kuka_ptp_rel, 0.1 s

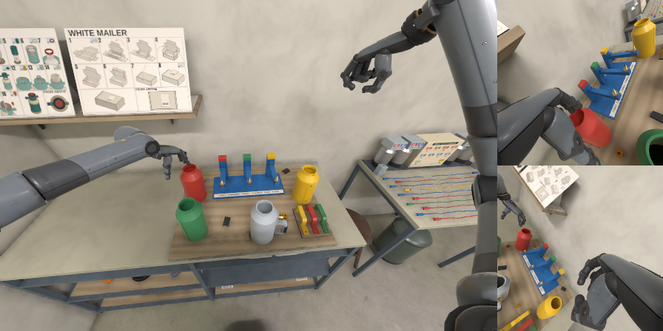R joints 58 68 -7 95 81 -102 6, 587 -345 642, 0 -1 -100, 91 41 -1, 7, tips 17 30 107, 25 63 109, 6 44 75, -13 40 66. L joints 63 65 -67 87 86 -46 4, 688 247 311, -4 -2 -100, -86 52 3, 91, tips 17 7 123, 28 -99 126, 6 -101 124, -17 -101 121. Torso joints 852. Base. Head -5 41. Camera 134 -7 794, 75 -6 -66, -9 -100 0

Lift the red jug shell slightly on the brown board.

R: PTP_REL {A1 -0.09, A2 0.00, A3 0.02, A4 0.07, A5 -0.01, A6 0.04, A7 0.02}
R: GRIP(6.9)
L: PTP_REL {A1 1.19, A2 -4.68, A3 -1.45, A4 -6.42, A5 -1.65, A6 1.08, A7 1.67}
